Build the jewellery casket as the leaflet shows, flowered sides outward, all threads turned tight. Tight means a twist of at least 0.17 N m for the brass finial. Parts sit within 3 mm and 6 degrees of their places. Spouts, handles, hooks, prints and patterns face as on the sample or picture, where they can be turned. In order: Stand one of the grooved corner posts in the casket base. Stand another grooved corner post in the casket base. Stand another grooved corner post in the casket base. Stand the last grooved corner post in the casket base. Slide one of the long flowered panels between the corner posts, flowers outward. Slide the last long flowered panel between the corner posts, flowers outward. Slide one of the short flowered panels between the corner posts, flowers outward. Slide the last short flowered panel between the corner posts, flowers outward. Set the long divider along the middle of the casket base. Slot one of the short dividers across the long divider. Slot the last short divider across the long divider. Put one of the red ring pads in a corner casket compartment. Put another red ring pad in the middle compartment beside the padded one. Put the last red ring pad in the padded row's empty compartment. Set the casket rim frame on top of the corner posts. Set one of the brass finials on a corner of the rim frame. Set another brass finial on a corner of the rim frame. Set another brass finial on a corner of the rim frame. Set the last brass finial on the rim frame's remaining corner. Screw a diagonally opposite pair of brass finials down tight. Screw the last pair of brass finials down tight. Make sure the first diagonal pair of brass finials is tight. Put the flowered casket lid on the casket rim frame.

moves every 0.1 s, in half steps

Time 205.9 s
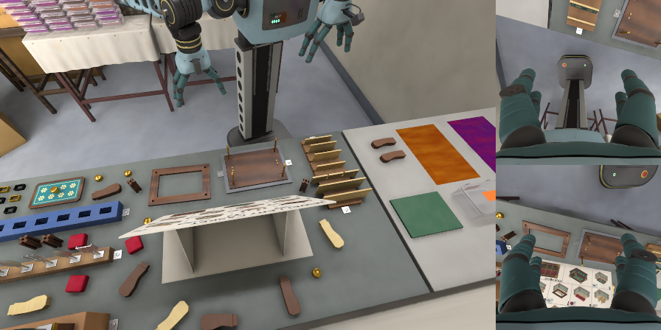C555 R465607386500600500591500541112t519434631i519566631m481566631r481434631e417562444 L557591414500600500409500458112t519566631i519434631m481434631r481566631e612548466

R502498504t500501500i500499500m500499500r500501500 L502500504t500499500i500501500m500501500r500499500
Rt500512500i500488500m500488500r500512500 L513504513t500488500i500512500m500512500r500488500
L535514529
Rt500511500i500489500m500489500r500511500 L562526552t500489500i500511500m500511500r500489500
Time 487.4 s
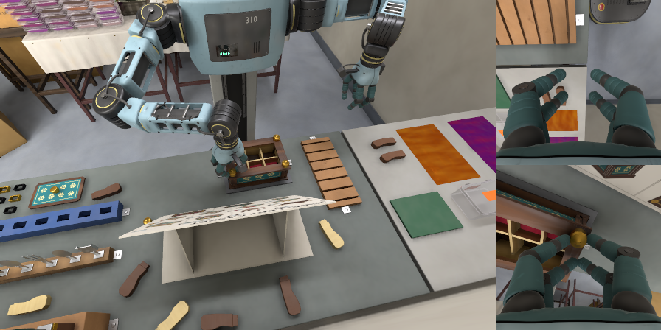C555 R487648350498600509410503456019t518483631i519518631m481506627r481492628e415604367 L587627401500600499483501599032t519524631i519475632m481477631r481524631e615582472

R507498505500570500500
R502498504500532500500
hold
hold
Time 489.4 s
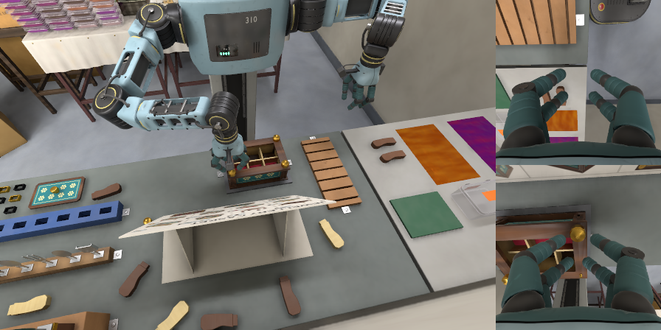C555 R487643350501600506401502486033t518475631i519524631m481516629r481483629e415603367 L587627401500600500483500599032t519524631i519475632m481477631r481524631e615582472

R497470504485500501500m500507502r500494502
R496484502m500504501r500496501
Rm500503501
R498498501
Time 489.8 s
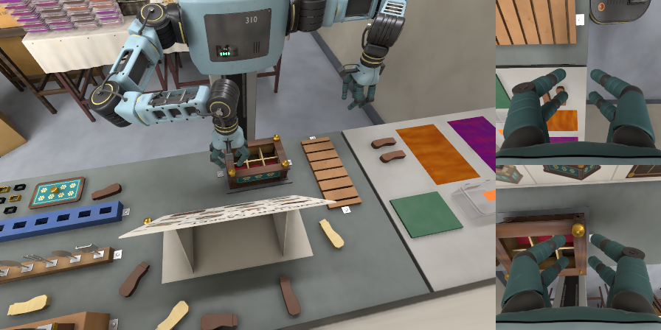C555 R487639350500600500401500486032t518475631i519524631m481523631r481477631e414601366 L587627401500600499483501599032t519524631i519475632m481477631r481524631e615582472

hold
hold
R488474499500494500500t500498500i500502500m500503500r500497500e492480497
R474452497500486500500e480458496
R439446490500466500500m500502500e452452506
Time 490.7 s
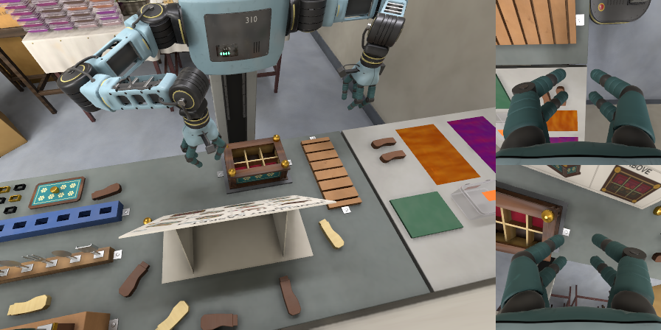C555 R468630346500600499414499449036t518474631i519526631m481526631r481474631e397590372 L587627401500600499483501599032t519524631i519475632m481477631r481524631e615582472

R345504468502410504500
R348506460500406504500
R351506449500400504500
R359506434500394504500
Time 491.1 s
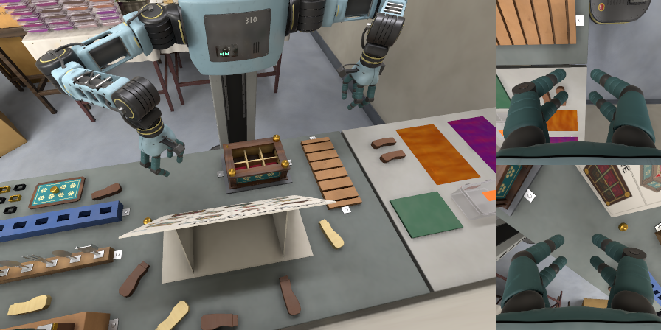C555 R442631339499600499454499411036t518474631i519526631m481526631r481474631e381588385 L587627401500600499483501599032t519524631i519475632m481477631r481524631e615582472

R372508419500388504500
R396510396500384504500
R422520380500386504500
R453554389500406504500e542512454
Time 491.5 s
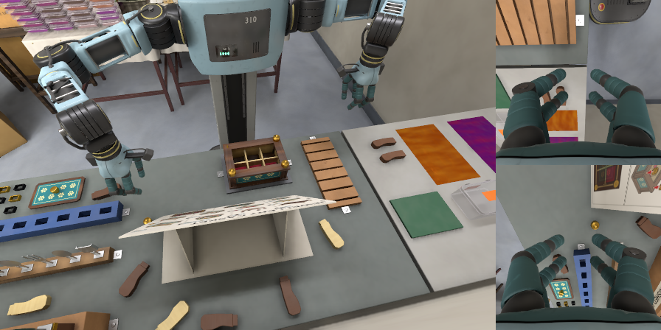C555 R423633323499600499518499402036t518474631i519526631m481526631r481474631e380588386 L587626401500600499483501599032t519524631i519475632m481477631r481524631e615582472

R476590413500430504500e544526458
R491618446497458504500
R500624473497478504500
R502608490
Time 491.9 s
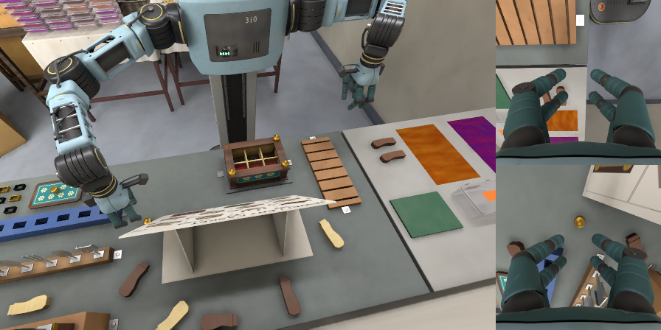C555 R419650311498600499548501412036t518474631i519526631m481526631r481474631e387593380 L587627401500600499483501599032t519524631i519475632m481477631r481524631e615582472

R504584498498496501500
R503550501
hold
R501506502
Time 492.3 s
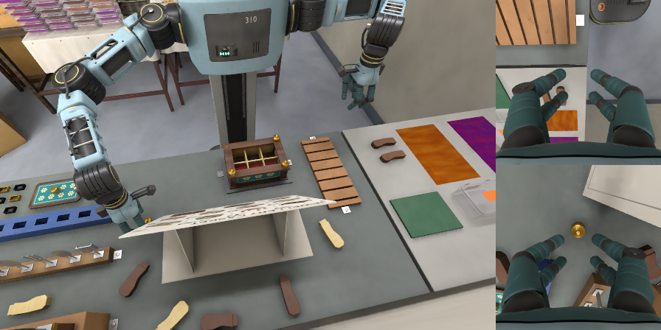C555 R419661310497600499550500413036t518474631i519526631m481526631r481474631e388597380 L587627401500600499483501599032t519524631i519475632m481477631r481524631e615582472

hold
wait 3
R501500502
R503500501
hold
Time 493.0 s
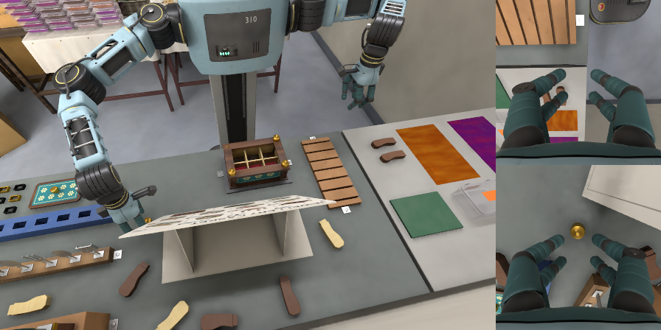C555 R420661310497600499550500413036t518474631i519526631m481526631r481474631e388597380 L587627401500600500483501599032t519524631i519475632m481477631r481524631e615582472

hold
R501498502
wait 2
R499512503
R497524504
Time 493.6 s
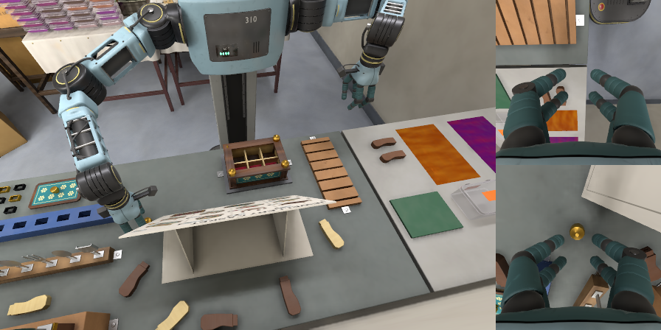C555 R420662310497600499550500413036t518474631i519526631m481526631r481474631e388597380 L587627401500600499483501599032t519524631i519475632m481477631r481524631e615582472

R497532504
R499530503t500505500i500495500m500495500r500505500
R499522503t500509500
R499514503t500504500i500495500m500495500r500505500
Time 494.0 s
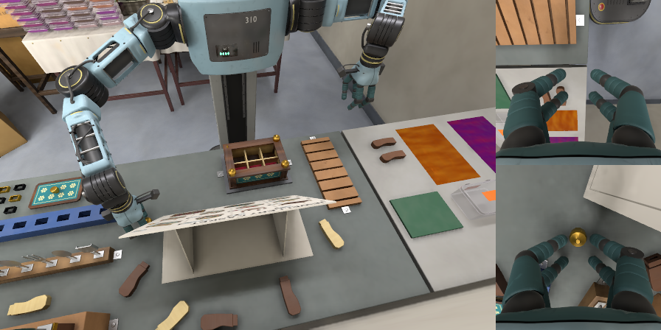C555 R420667311497600499550500413026t518479631i519522631m481522631r481477631e389599380 L587627401500600500483501599032t519524631i519475632m481477631r481524631e615582472

Rt500504500i500495500m500495500r500505500
Rt500503500i500495500m500495500r500505500
Ri500495499m500496499r500504499
R499498503t500506498i500491497m500492497r500508497
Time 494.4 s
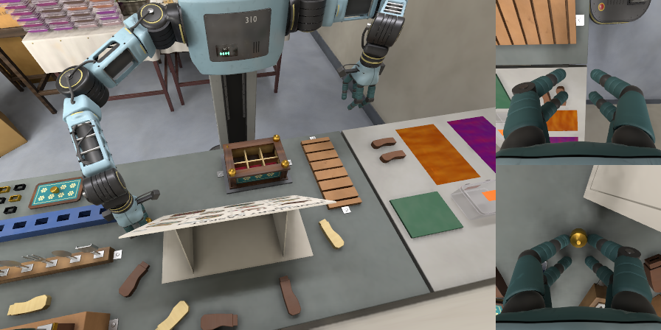C555 R420668311497600499550500413022t518481631i519520631m481517631r481482631e389599380 L587627401500600499483501599032t519524631i519475632m481477631r481524631e615582472

R499494503t500508497i500486495m500489495r500511496
R499486503i500487495
R499468503t500508498i500486496m500493498r500507498
R501454502i500486495
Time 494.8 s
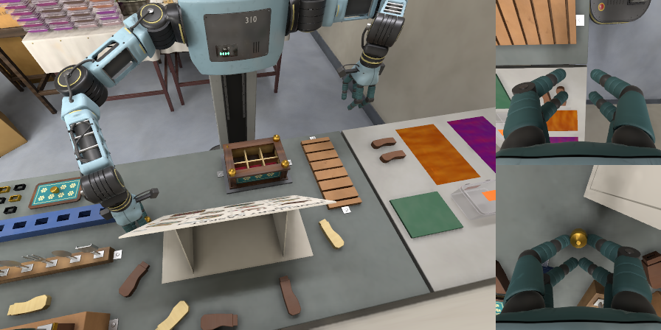C555 R420665311497600498550500413019t518482631i519518631m481507627r481492627e389598380 L587627401500600500483500599032t519524631i519475632m481477631r481524631e615582472

R501460502
Ri500488496m500499500r500501500
R498490501t501507498i500490497m500502501r500498501
Rt501505498i500492497m500504501r500496501
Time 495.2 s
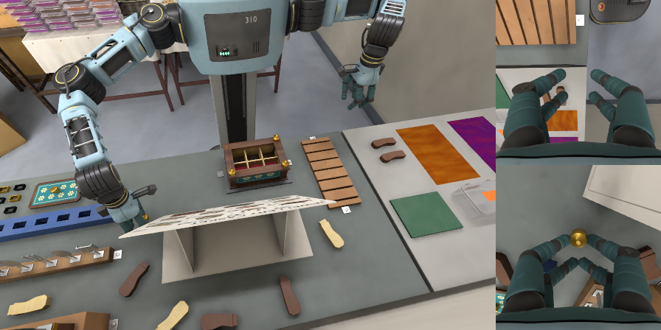C555 R420661311497600499550500413020t519482631i519518631m481508628r481492628e388597380 L587627401500600500483501599032t519524631i519475632m481477631r481524631e615582472

Rt500504499i500494499m500505502r500495502
Rt500503499i500495499m500505502r500495502
R499482503t500506498i500490497m500499500r500501500
R499454503t500509497i500486495m500494498r500505498
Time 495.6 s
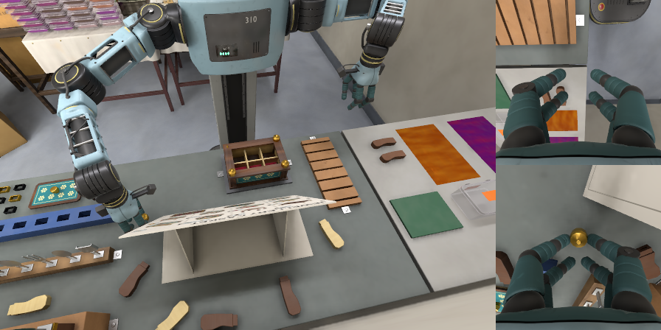C555 R420659311497600499550500413020t519482631i519519631m481511629r481488629e388597380 L587627401500600500483500599032t519524631i519475632m481477631r481524631e615582472

R501416502r500506497
R502382504t500510497i500485495m500495498r500505498
R506358508500492500500t500509497e496456496
R512346514500480500500e497452495
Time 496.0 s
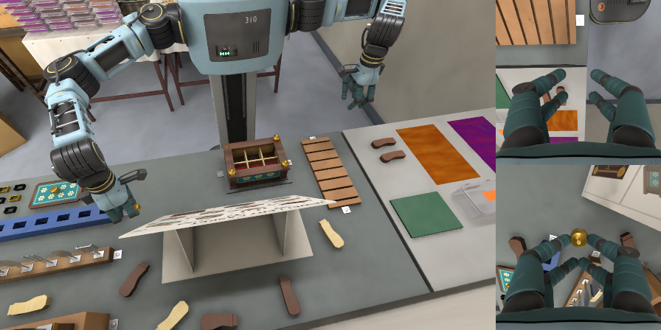C555 R420640311497600498552500414019t519483631i519518631m481507627r481493627e386592380 L587627401500600500483500599032t519524631i519475632m481477631r481524631e615582472

R526356529502454499500e501458493
R545384549504420500500e500464496
R562422565504392500500
R572458576505376502500
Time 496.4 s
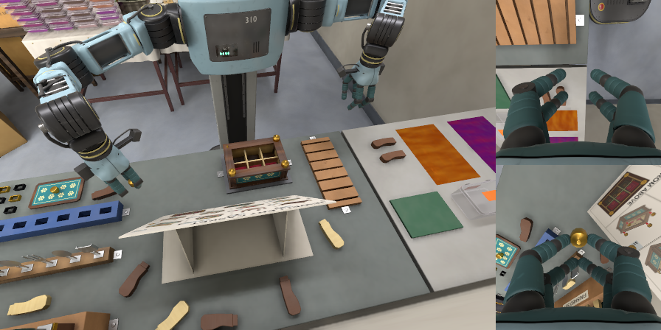C555 R428621319498600498585501447019t519483631i519518631m481507627r481493627e386585380 L587627401500600500483500599032t519524631i519475632m481477631r481524631e615582472

R574484581506368499500
R576498580506366499500
R576502580506364499500
R576502580505364497500
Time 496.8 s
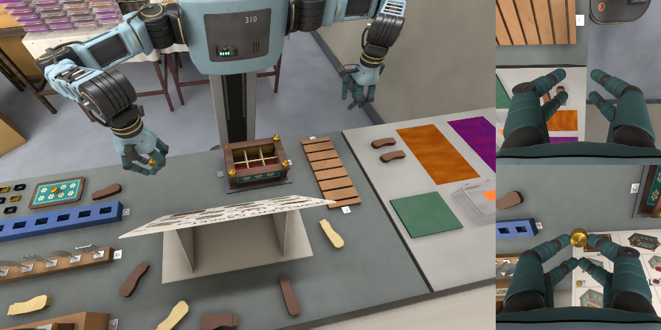C555 R441620332499600500597501523019t519483631i519518631m481507627r481493627e385585381 L587627401500600500483500599032t519524631i519475632m481477631r481524631e615582472

R577502582505364497500e509504491
R577502582504366496500e517500485
R577502582503366496500
R576502580503364496500
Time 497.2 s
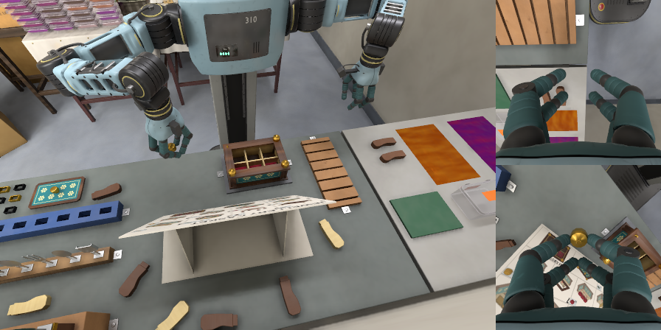C555 R454620346500600501553500585019t519483631i519518631m481507627r481493627e387586379 L587627401500600500483500599032t519524631i519475632m481477631r481524631e615582472

R576504580503364496500
R576504580504364496500
R576504580504366494500i501485495e537494470
R574506581501366493500i501485495e546488470
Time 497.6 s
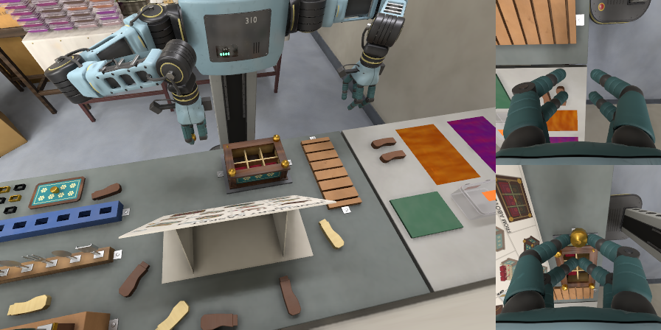C555 R467621359501600502475498597019t519483631i519518631m481507627r481493627e394587374 L587627401500600500483500599032t519524631i519475632m481477631r481524631e615582472

R574508581501368493500i501485495e549492469 Le501498497
R574510581501366493500i501485495e559506466
R570526577501374493500i502485494e563516469
R563548567499388494500i502485494
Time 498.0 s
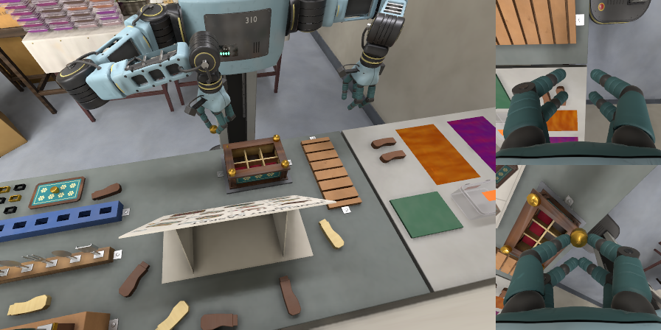C555 R480624372502600504415500552019t519483631i519518631m481507627r481493627e403587368 L587627401500600500483500599032t519524631i519475632m481477631r481524631e615582472

R546574551499416494500i502485494
R526598529500452496500i502485495
R510602515501480497500i502485495
R501590506i502485495
